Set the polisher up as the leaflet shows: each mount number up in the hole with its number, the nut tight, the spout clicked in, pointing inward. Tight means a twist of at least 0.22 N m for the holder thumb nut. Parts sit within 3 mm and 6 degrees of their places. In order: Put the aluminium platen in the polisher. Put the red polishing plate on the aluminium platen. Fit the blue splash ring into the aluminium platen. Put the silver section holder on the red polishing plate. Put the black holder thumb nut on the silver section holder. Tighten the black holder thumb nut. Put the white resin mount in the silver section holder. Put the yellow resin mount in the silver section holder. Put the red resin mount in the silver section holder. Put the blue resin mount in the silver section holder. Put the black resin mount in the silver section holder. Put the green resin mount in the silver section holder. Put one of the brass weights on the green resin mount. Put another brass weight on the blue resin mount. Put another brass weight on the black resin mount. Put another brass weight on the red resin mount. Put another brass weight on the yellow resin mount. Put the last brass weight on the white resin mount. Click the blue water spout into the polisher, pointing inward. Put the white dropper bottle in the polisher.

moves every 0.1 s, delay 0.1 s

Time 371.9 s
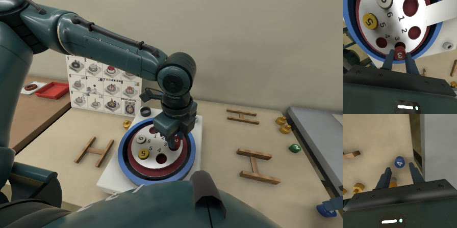C545 R618611265500600500598500478048e629548191 L504584303501600500567500574030e433512317 E512545

hold
hold
R500509501 L501505500
R500518501 L501510500
R500521501499499500500 L501511500
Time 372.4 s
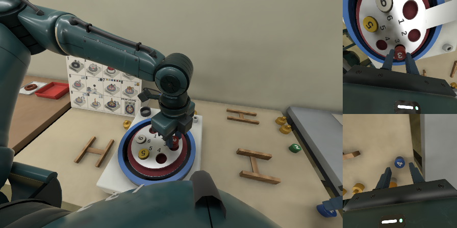C545 R618612265500600500598500478048e629548192 L504585303500600500567500574030e432512317 E512545

R500517501 L500509500501501500500
R500510500 L500510500
L500511500
L500508499
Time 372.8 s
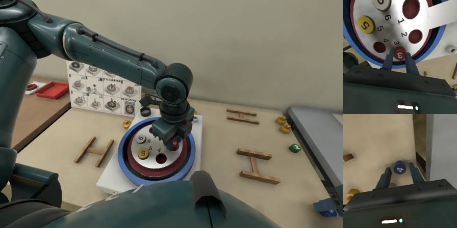C545 R618619265500600499598500479048e631547194 L504589303500600501568499574030e433514318 E512545

hold
hold
R500500500500500500460 L500501500500500500511
R500500500500500500460
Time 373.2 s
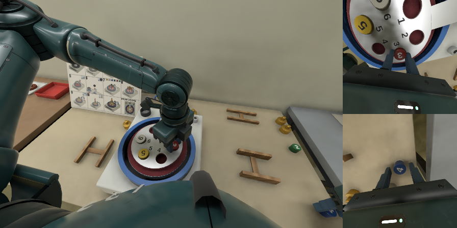C545 R618619265500600499598500479048e631547194 L504591303500600501568499574030e433515319 E512545

R500500500500500500460
R500500500500500500465
hold
hold
